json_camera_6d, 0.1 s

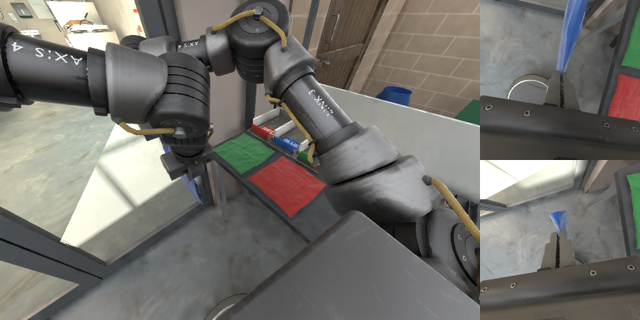R -261 -58 568, -21 50 84, 78 -43 45, 2. L -142 44 458, -22 51 83, 78 -42 46, 2. Base. Head -32 43. Camera 564, 0 -73 -68
{"right": {"position": [-0.261, -0.058, 0.568], "rotation": [-0.588, -0.750, 0.303, 0.781, -0.428, 0.455], "gripper": 0.002}, "left": {"position": [-0.142, 0.044, 0.458], "rotation": [-0.590, -0.749, 0.302, 0.777, -0.425, 0.465], "gripper": 0.002}, "base": [0.000, 0.000, 0.000], "head": [-0.551, 0.749]}

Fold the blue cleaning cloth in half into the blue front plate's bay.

{"right": {"position": [-0.261, -0.059, 0.569], "rotation": [-0.587, -0.750, 0.304, 0.781, -0.427, 0.455], "gripper": 0.005}, "left": {"position": [-0.141, 0.044, 0.460], "rotation": [-0.590, -0.748, 0.303, 0.777, -0.424, 0.465], "gripper": 0.000}, "base": [0.045, -0.002, -0.101], "head": [-0.549, 0.749]}
